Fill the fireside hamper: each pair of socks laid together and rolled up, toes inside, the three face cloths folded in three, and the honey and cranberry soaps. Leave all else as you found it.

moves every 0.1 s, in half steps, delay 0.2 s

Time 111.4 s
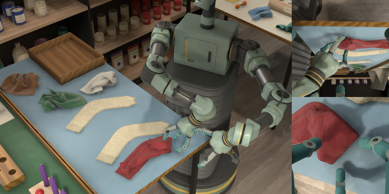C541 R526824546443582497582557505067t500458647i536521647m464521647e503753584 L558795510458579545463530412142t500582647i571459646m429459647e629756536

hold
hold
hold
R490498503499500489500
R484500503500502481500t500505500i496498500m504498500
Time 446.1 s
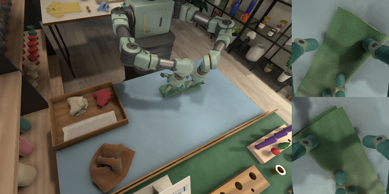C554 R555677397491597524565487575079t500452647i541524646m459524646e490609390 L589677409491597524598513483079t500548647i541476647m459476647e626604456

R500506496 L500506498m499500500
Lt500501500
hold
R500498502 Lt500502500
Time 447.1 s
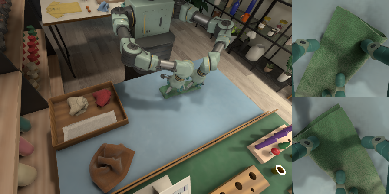C554 R555678396491597523565488575071t500456646i537521646m463522646e491609390 L590678408492597524598512483071t500543646i538478646m462478646e625605456

R490466501492496492500t500523493i475486489m526485489 L506466506488506501500t500479493i476514490m524514490
R484480499495490488500t500497504i504502505m496503505 L512482509488512505500t500472489i469518483m530518483
Rt500495505m491505507 Lt500505504i507496505m494496505
L504498504496506504500t500508506i509495508m491494508
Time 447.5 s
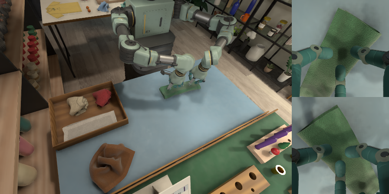C554 R555671395494598519564489576014t500481641i511506638m489506638e489605390 L590672408493598518597511481020t500522641i514492639m486492639e627601458

Rt500499501 Lt500515508i517489510m483489510
hold
Lt500501500m494497502
hold
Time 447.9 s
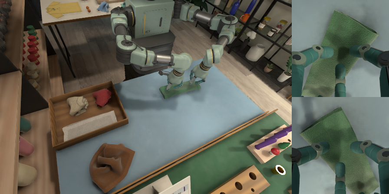C554 R554671395497598518561488578039t500472647i524513647m477513647e485605389 L592672408491598515596512476032t500526646i520489645m480488645e630601461

Lt500501499
R496498502498498498500t500499500i501501500m498501500 L502498504498502502500t500503500i502499500m499499500
R488498499497490490500 L510498507492510506500m499499500
R478500497495484482500m499501500 L517500511485516509500
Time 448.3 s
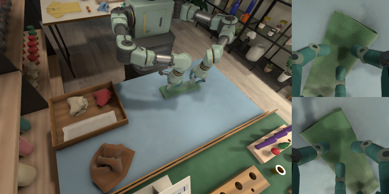C554 R554671395497598518561488578039t500472647i524514647m476514647e485605389 L591672408491598515596512476038t500527646i524486646m476486646e630601461

R472500494493478478500 L521500513481520513500
R472500496493478476500 L521500515481522513500
R474500497493476476500 L521500513479522513500
R472502496493478478500 L523500513479522513500
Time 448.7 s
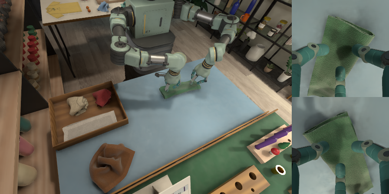C554 R550671394506599515551485585042t500471647i525514647m475515647e478606388 L594672410486599508593516466042t500529646i525486646m475486647e635603466

R472502494493478478500 L523500513479522515500
R472502494493478478500 L523500513481524515500
R472502494493476476500 L523500513481524513500
R472502494493478476500 L521500513481522513500
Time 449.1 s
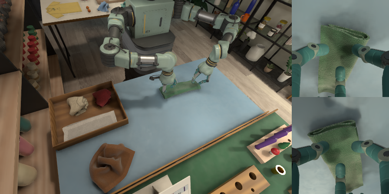C554 R546672393518598512536482591042t500471647i525514647m475515647e466609387 L599672412478598498585518451042t500529646i525486646m475486647e642606475

R472502494493478476500 L521502513481522513500
R476502497495480480500 L521500511481520513500
R484500499497486488500
hold
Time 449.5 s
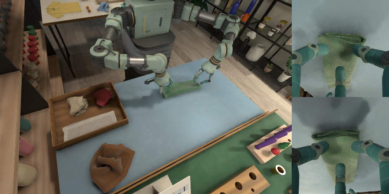C554 R542673392531594512520482596042t500471647i525514647m475515647e454613388 L603673413469595490576518437042t500529646i525486646m475486647e646609483

hold
L498498502
hold
hold
R498508502 L500508502
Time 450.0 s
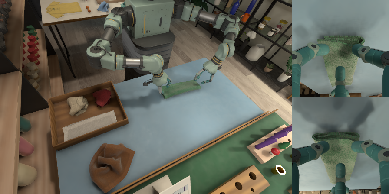C554 R540673392534593512515482597042t500471647i525514647m475515647e450614388 L604673414466593488573518434042t500529646i525486646m475486647e648611487

R498518500 L502518502
R498526500 L504526502
R498526500 L502528502
R498528500 L502526500
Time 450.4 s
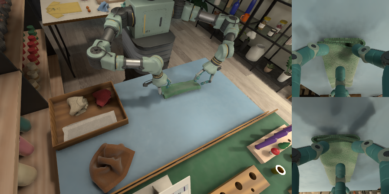C554 R540675391534593512515482597042t500471647i525514647m475515647e450615388 L604675414466593488573518434042t500529646i525486646m475486647e648612487

R498526500 L502526502
R498516500 L502516502
R498506502
hold
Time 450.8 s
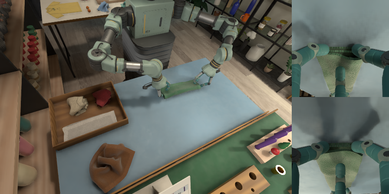C554 R540680391534593512515482597042t500471647i525514647m475515647e450618389 L605680414466593488573518434042t500529646i525486646m475486647e648615487

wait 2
L498498502
R500500502 L498502500
R500502502 L496504500
L496506500
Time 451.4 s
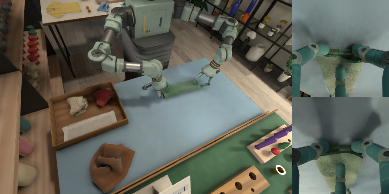C554 R540681391534593512515482597042t500471647i525514647m475515647e450619389 L605681414466593488573518434042t500529646i525486646m475486647e648615487

R500502502 L496504502
L496504502
L496506502t500500501
R500500502 Lm501501499
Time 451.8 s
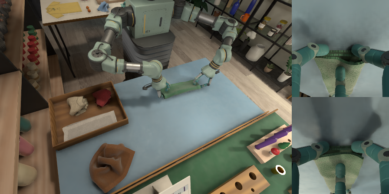C554 R540682391534593512515482597042t500471647i525514647m475515647e450619389 L605682414467593488573518434042t500529646i525485646m475486647e648616487

Rt500503499i496498499m504497499 Lt500496499i493504498m507504497
R502502502t500509497i488493495m512493495 L496504504t500490496i486509494m515508494
Rt500515494i481489491m519489491 Lt500485494i480512491m520511491
Rt500512496i485491493 Lt500487496m516509493
Rt500506499i493496498m507496498 L498498502t500494499i494504498m507504498
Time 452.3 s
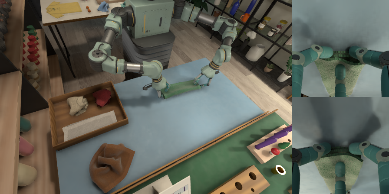C554 R541682391534593512515482597027t500477645i518511644m482510644e451620389 L604683414467594488573517434023t500522644i516491643m484491643e648616486

R498498502t500500502i501501503m500500502 L498500502t500504503i504497504m497498503
R498500502t500498502i503502503m498502503 L498504502t500507504i507495505m494496504
R500502502t500498502i504502503m497502503 L496506502m495496504
L496506500i505497503m495497504
